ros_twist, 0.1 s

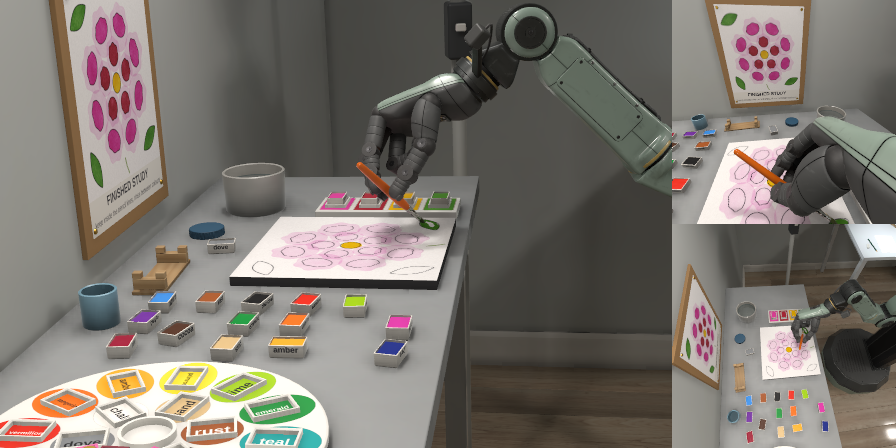R 615 143 88, 20 53 -82, 94 -35 0, 6, tips 20 43 149, 31 67 150, 8 68 149, -14 52 68. Camera 356 1390 425, 25 -93 -29, -97 -24 -5

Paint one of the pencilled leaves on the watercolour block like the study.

twist: {linear: {x: -0.022, y: -0.009, z: 0.002}, angular: {x: 0.00, y: 0.00, z: 0.00}}
gripper: {position: 0.000}
thumb: {thumb_x: 0.000, thumb_y: 0.000, thumb_z: 0.000}
index: {index_x: 0.000, index_y: 0.000, index_z: 0.000}
middle: {middle_x: 0.000, middle_y: 0.000, middle_z: 0.000}
ring: {ring_x: 0.000, ring_y: 0.000, ring_z: 0.000}
